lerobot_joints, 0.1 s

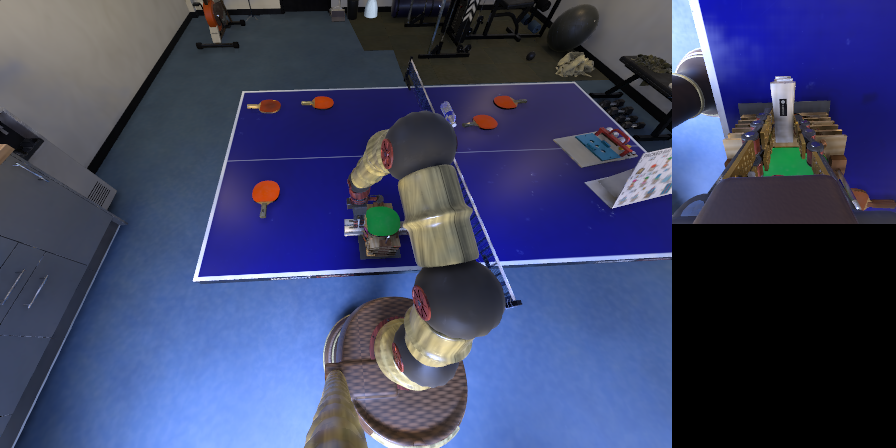R joints -9 18 40 93 -7 29 -75, 547 64 166, 1 -6 -100, 100 1 0, 29. Torso joints 324. Base. Head -3 60. Camera 45 189 1038, 49 -3 -87, -5 -100 0
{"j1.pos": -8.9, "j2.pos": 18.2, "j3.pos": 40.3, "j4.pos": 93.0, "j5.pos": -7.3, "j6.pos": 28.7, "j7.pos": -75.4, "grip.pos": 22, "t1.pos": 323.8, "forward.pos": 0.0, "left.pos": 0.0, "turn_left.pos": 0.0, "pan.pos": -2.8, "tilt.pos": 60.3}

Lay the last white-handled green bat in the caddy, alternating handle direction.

{"j1.pos": -9.0, "j2.pos": 18.6, "j3.pos": 40.4, "j4.pos": 92.6, "j5.pos": -8.4, "j6.pos": 28.8, "j7.pos": -74.3, "grip.pos": 0, "t1.pos": 323.9, "forward.pos": -0.1, "left.pos": -0.2, "turn_left.pos": 0.0, "pan.pos": -2.9, "tilt.pos": 60.3}
